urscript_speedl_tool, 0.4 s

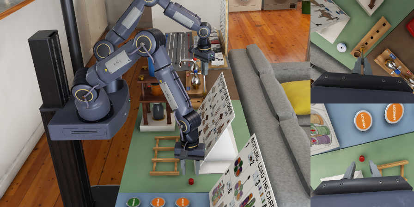R 74 877 1099, 0 100 0, -98 0 21, 41. L 204 733 1720, 0 100 0, -54 0 84, 7. Base. Camera 933, -3 46 89, 100 7 0

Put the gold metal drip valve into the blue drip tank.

speedl(in_tool([0.000, 0.000, 0.000, 0.00, 0.00, 0.00]), a=5) # right
rq_move(160) # right
speedl(in_tool([0.118, 0.007, -0.194, 0.00, 0.00, 0.00]), a=5) # left
rq_move(255) # left
set_base([0.000, 0.000, 0.000])
